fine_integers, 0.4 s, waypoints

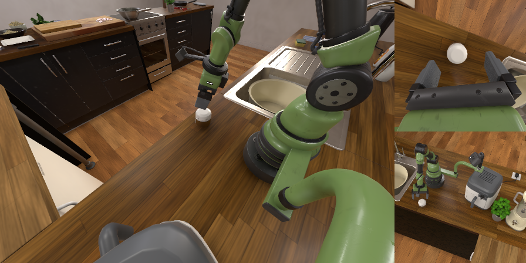R 281 12 137, 29 1 -96, 47 -87 13, 94. Camera 50 322 402, 41 -49 -77, -76 -65 0
28140,1229,13722,29451,7797,4454,9376

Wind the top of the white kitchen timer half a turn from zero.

27840,-3894,13628,30164,3576,4429,9376
